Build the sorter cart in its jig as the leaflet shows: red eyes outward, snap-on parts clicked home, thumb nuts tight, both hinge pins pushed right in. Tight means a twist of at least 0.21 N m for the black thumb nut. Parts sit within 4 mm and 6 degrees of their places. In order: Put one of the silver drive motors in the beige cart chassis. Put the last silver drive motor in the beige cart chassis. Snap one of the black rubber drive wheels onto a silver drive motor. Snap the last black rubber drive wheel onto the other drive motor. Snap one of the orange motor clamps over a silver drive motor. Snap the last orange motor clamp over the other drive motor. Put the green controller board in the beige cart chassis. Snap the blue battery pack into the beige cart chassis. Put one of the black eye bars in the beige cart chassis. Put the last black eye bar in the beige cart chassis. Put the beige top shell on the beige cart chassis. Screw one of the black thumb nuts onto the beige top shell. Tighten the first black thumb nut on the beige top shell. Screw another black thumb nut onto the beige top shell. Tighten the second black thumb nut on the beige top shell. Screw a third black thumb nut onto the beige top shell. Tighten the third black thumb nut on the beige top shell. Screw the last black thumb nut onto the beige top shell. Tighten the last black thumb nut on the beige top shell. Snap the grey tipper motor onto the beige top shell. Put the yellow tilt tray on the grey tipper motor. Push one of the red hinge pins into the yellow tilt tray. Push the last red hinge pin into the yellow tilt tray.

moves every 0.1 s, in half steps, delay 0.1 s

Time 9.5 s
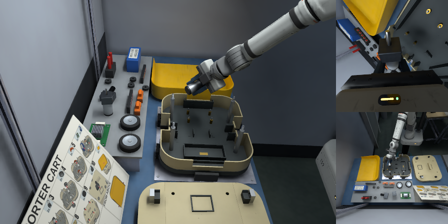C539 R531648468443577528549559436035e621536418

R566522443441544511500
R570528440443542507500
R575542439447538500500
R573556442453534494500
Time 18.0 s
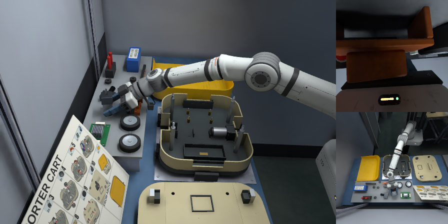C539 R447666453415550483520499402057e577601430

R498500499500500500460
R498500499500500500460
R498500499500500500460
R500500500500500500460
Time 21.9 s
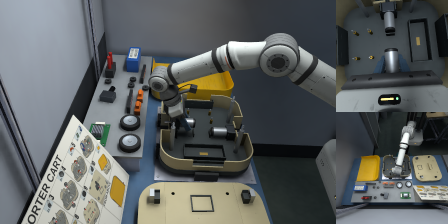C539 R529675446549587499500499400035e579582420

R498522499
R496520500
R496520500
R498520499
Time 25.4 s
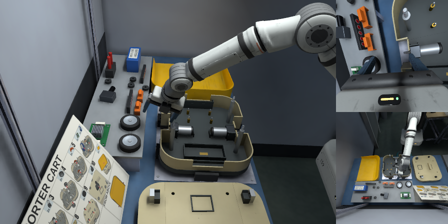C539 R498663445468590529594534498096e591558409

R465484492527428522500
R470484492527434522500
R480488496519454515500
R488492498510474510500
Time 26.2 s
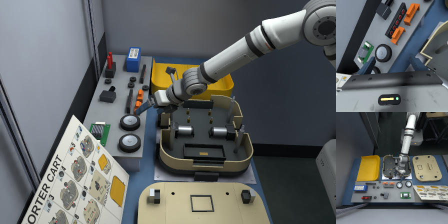C539 R489659443437575520569542559096e595554412

R495498497507488504500
R496498495507488504500
R494496499506488506500
R495496502508490507500
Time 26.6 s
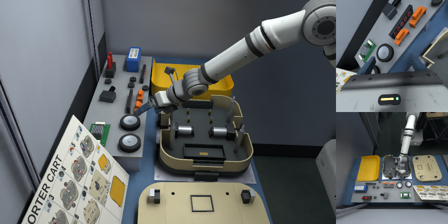C539 R488658443433572518562541567096e595555412

R494496499510486508500
R485490494523470515500
R473484492538454526500
R466482490546446533500
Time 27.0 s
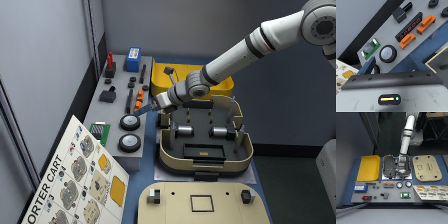C539 R486656442424563515546536581096e595555413

R463482488548448533500
R458482488547454535500
R457484487541460534500
R463498488529472525500
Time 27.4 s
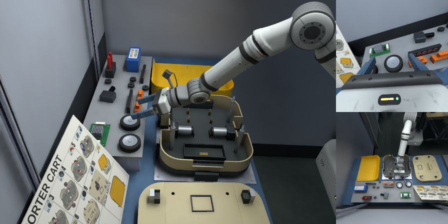C539 R477653440408540502507511599096e592560417

R472510493516484516500
R486510497507492508500
hold
hold
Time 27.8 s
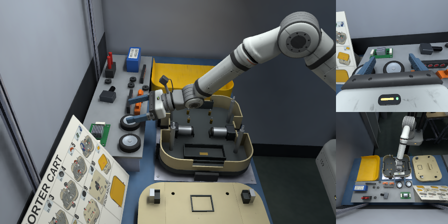C539 R472654439405530495495500600096e587567420

hold
R497520501500502500500
R495540502498502499500
R496550500498502499500
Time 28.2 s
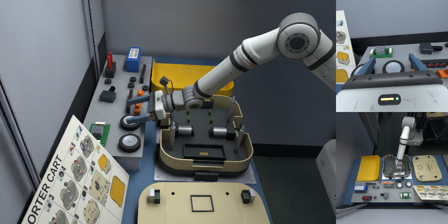C539 R472656439405530496496500600096e587568420

R498542499
R501524498
hold
R502500501
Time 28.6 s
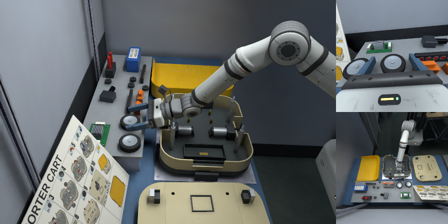C539 R471664439405530496497501600096e584574421

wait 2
R500500500
R500500500500500500460
R500502500500500500460
R500502500500500500460
R500502500500500500460
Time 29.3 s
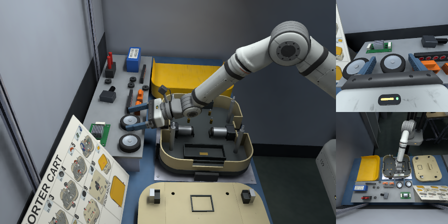C539 R472664439405531496497501600089e584574421

R500500500500500500460
R500500500500500500490
R500500500500500500490
R500500500500500500490
R500488500
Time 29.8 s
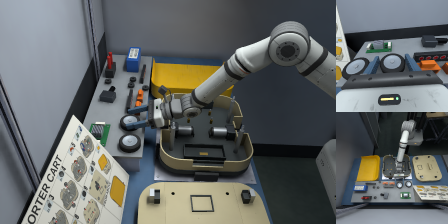C539 R471664439405530496497501600072e583574421

R503466499
R513436501499504502500
R532412504495512502500
R557408509488524498500
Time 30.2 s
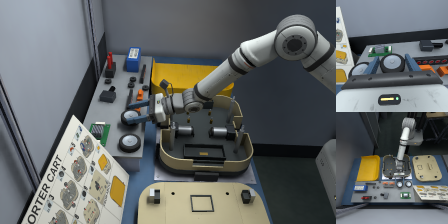C539 R473656439405530498499502600072e586570420

R580420513482536492500
R597440515473544487500
R601458515468550484500
R602474514460552485500
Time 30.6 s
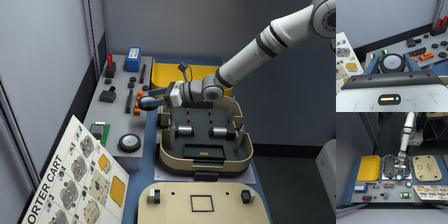C539 R490641442409537518525516595072e600550413

R601484513454554484500
R599492512449552485500
R596496508446550490500
R595500507444548494500
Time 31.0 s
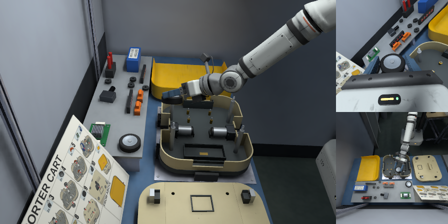C539 R511637444424555534560540570072e614537407

R593504506440546496500
R591508505439546498500
R588510506441548499500
R573510504451542498500
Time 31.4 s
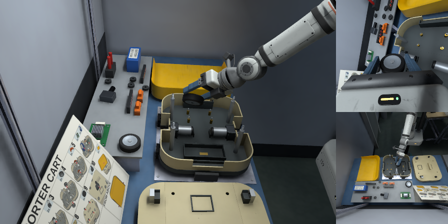C539 R530638445436570531577559525072e627530405

R551510503467530498500
R532508504479520500500
R524506502484516500500
R522504501484514500500
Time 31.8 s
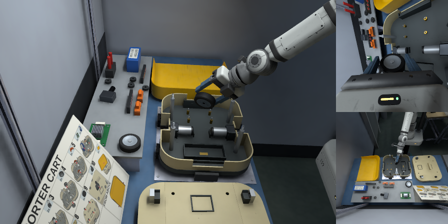C539 R540640446442577527579561495072e634528405

R525504500484514500500
R524506502485516498500
R536508502477524496500
R556512502462540495500
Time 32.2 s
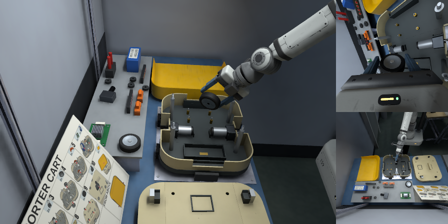C539 R545641446445580523577560479072e636527405

R574518502454552493500
R581524502451558493500
R579526503448558494500
R577530502449558492500
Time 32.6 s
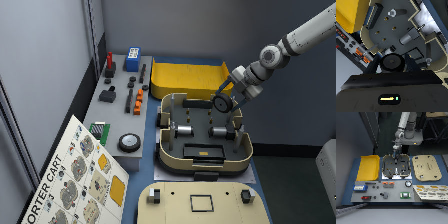C539 R560645446455588514563542435072e641525406

R577536502451558493500
R578542500452556492500
R578552500452554492500
R576564499455550491500
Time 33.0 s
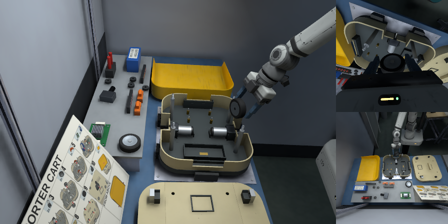C539 R576653446462593498531511405072e643525410

R564576499460542489500
R547582499467530486500
R529574498477518487500
R514558499489508491500
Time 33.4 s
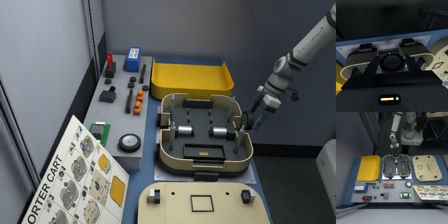C539 R588669446468593482503482402072e638530423

R505534498
R500514500
R500502500500500500500
R500498500
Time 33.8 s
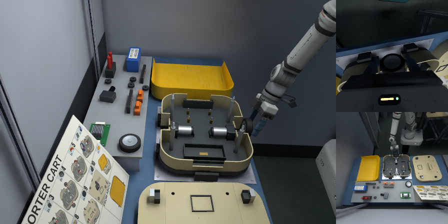C539 R589675445470593480501479402072e632535429

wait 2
R498508499
R497518501
R497524501
R496524503
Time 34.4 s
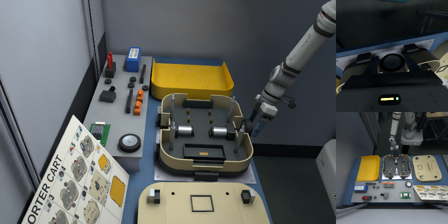C539 R589677445470593480501479402072e631536431

R497522501
R497520501
R493512501
R487502499498500499500
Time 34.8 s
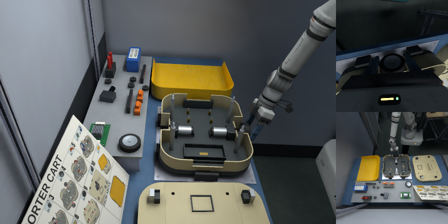C539 R588682446470593480501479402072e627540434

R482498499
R484498500500500500500
R488498500
hold
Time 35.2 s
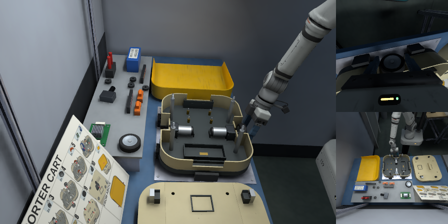C539 R585683446471593480501479402072e625541434

hold
R496498500499502502510
hold
hold
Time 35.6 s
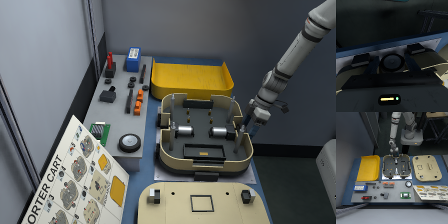C539 R585683446471593479501479402073e625541434

hold
R502498505
R515494506
R521492507
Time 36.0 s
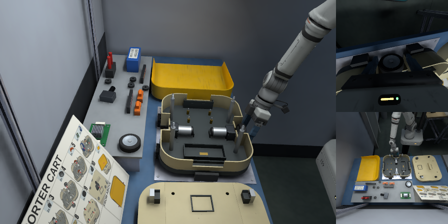C539 R585682445471593478501478403080e625541434

hold
hold
hold
hold
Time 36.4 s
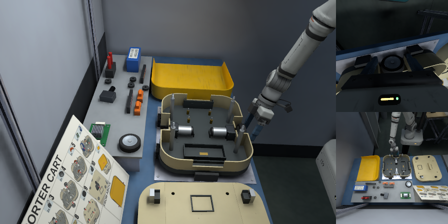C539 R588681446470593479500478402082e628539434

R502500501500500500460
R500500500501500498460
R500500500501500498460
R500500500500500500460
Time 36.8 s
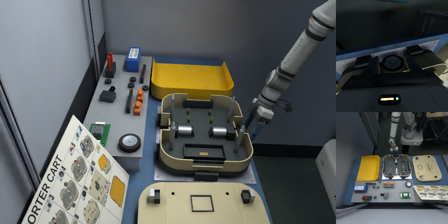C539 R588681446471593480500479402072e627539434

R500500500499500502468
R500500500
hold
hold
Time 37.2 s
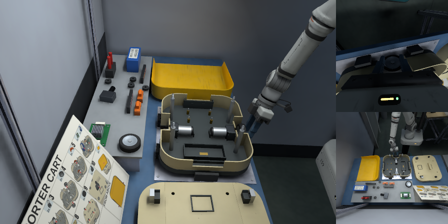C539 R588682446470593479501478402036e627540434

hold
R493500501
R484500500
R479500500
R479500500
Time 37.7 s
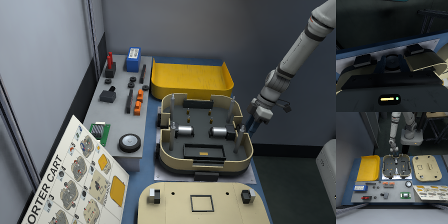C539 R586682446470593479501479402035e627540434

R477498501
R469500501
hold
R475498504
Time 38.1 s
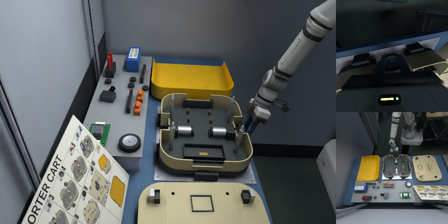C539 R585682445472594479500478402035e625540434

hold
hold
R489498503
R503496504
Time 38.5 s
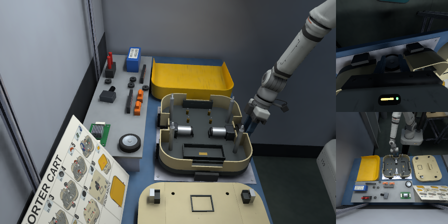C539 R585682445473594479500478402035e625540433

R514492503
R521482503501502503540
R515456502499504502540
R502428501496506503540
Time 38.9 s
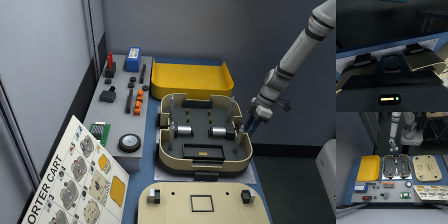C539 R587680446471593480500479402035e628539433

R486402501490514501540
R473386499483522502540
R459382495474530502540
R448388494468538500533
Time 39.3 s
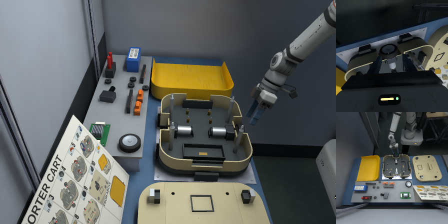C539 R585661446467591477491472404063e639530422

R438398493462544499500
R431408492455546498500
R423420491451546493500
R416430490448544491500
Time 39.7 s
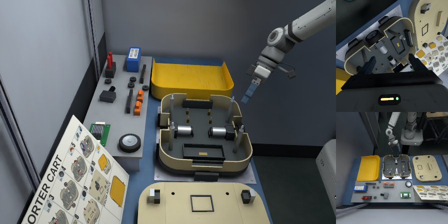C539 R573640445459584465464450421096e644527416

R413442488449540490500
R416454490452534487500
R431470492461526488500
R449484492473516492500
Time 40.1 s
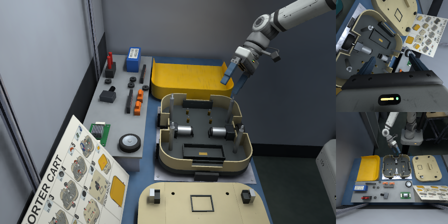C539 R556627443453573450441432457096e638530420

R473492494484508496500
hold
hold
hold
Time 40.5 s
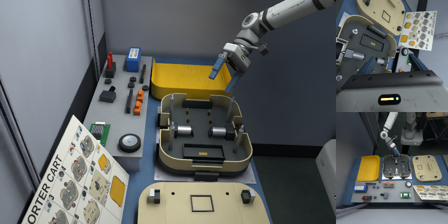C539 R549625442453568444434430471096e633532423

B503500500
B512500500
B523500500
R495504502500500500500 B531500500
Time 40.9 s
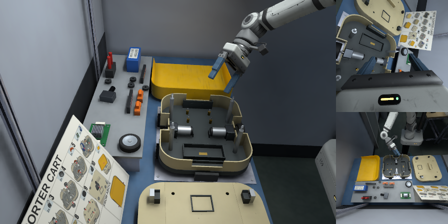C539 R547624442452568444435430471096e631532423

B533500500
B529500500
B519500500
hold
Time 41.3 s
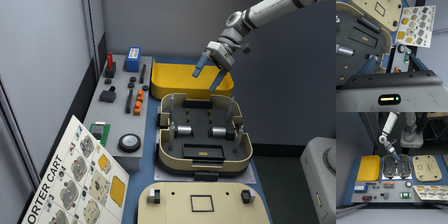C539 R534625444452568444435430471096e619532425

hold
hold
hold
hold
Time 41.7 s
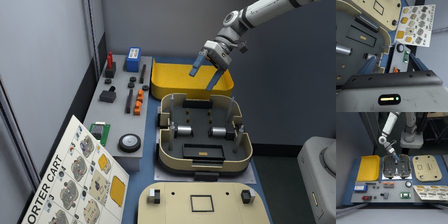C539 R533625444452568444435430471096e617532425

hold
R483496497491506495500
R462496495480510491500
R435498489466516483500
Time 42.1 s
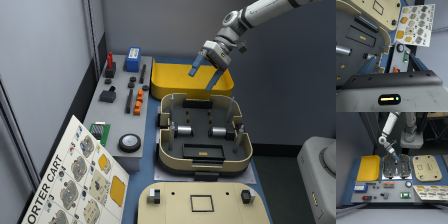C539 R531624444452567444434430473096e616532425

R419502485457520478500
R410512482452520471500
R408524481448518466500
R410538480447516464500
